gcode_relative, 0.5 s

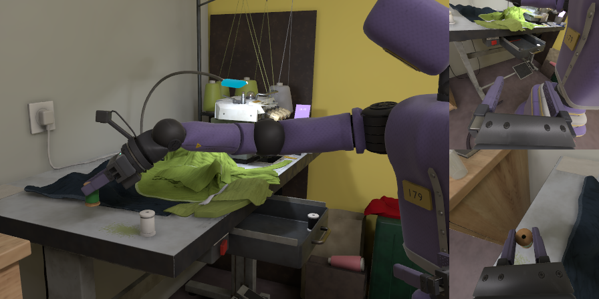R 655 -284 199, 83 -17 -53, -20 -98 -1, 26. L 227 115 154, 1 -98 -17, -100 -2 5, 68. Camera 675 550 447, -32 -92 -22, -94 33 0

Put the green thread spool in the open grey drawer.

T1 G91 G1 X-49.4 Y4.1 Z5.4 A-0.2 B0.6 C7.9 S1.4
